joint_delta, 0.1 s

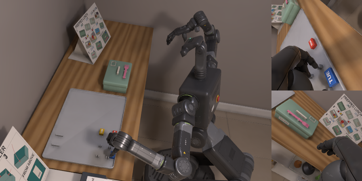R joints 141 76 -64 127 -64 103 -139, 310 -273 283, 0 -1 -100, 94 34 0, 96, tips 15 -12 123, 21 106 124, 4 106 125, -13 107 122, -28 104 102. L joints 141 117 -103 103 113 -92 -83, 314 530 54, 29 10 -95, -33 94 0, 32, tips 15 -14 124, 15 -80 125, 6 -44 74, -10 -40 66, -21 -39 59. Torso joints 144. Base. Camera -129 1528 1321, 27 -73 -62, -89 -44 12

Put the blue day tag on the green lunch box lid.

Rt500500500 L499503494500500502491501t500500500i500500500m500500500r500500500l500500500 B500500500
